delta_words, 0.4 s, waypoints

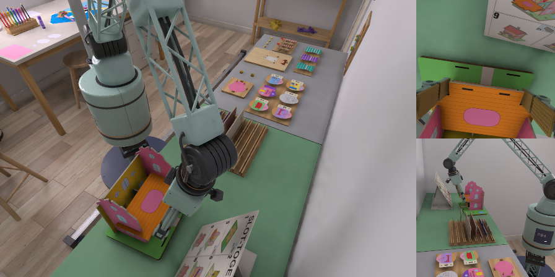R -100 695 343, -32 94 13, -37 1 -93, 147. Base. Camera 790, 1 73 68, 100 -2 0

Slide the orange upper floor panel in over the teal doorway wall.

R left 14 away 5 tipaway 0 close 1 B500500499
